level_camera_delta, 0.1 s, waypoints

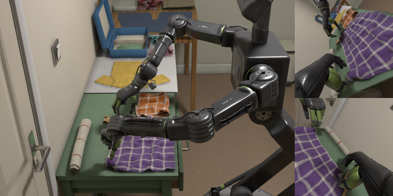R -134 960 1550, -12 99 -4, -92 -13 -37, 45, tips 15 16 124, 24 77 125, 6 77 125, -9 40 66, -21 39 59. L -172 968 1269, -26 97 0, 5 1 -100, 46, tips 15 -16 124, 23 -77 125, 7 -77 125, -10 -40 66, -22 -39 59. Base. Camera 1828, -2 50 87, 100 3 0

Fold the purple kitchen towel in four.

R519501487500482497501t500500500i500500500m500500500r500500500l500500500 L504502546499499503501t500500500i501500500m500499500r500500500l500500500 B500501500
